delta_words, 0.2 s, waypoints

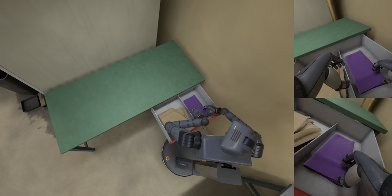R 695 1476 443, -21 97 -16, -48 4 88, 38, tips 15 21 124, 21 73 125, 4 73 125, -12 74 122, -28 76 110. L 538 1321 388, 31 93 18, 48 1 -88, 51, tips 15 -13 124, 21 -80 125, 4 -80 125, -13 -80 121, -28 -83 109. Base. Camera 2183, 1 92 38, 100 -1 0

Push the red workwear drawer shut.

R right 1 up 2 near 1 tipaway 0 open 7t500496500i500504500m500504500r500504500l500505500 L right 0t500500500i500500500m500500500r500500500l500500500 B500500500
